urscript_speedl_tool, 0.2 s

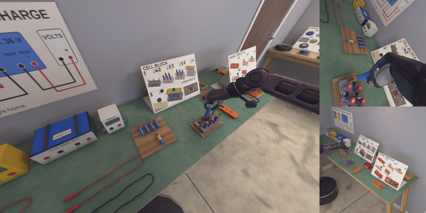R 233 358 354, 0 100 9, -94 -3 34, 6, tips 12 26 104, 13 51 105, 6 38 53, -8 36 47, -19 35 43. Base. Camera 528, 0 70 72, 100 0 0

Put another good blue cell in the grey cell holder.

speedl(in_tool([-0.051, -0.104, 0.037, 0.01, 0.16, 0.27]), a=5)
rq_move(255)
set_thumb([0.000, 0.000, 0.000])
set_index([0.000, 0.000, 0.000])
set_middle([0.000, 0.000, 0.000])
set_ring([0.000, 0.000, 0.000])
set_little([0.000, 0.000, 0.000])
set_base([0.000, 0.000, 0.00])
